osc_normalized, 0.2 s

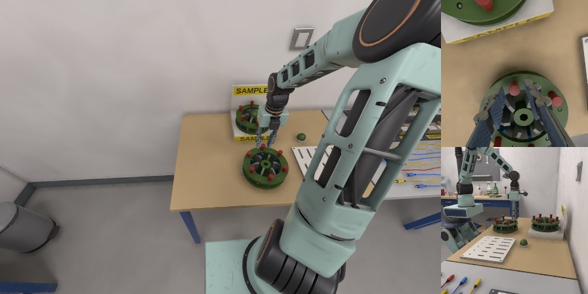R 476 -90 908, 0 0 -100, -1 -100 0, 37. Base. Camera -2 130 1462, 65 -4 -76, -6 -100 0

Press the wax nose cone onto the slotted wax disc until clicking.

[0.055, -0.122, 0.078, -0.001, -0.002, 0.054, 0.19, 0.000, 0.000, 0.000]
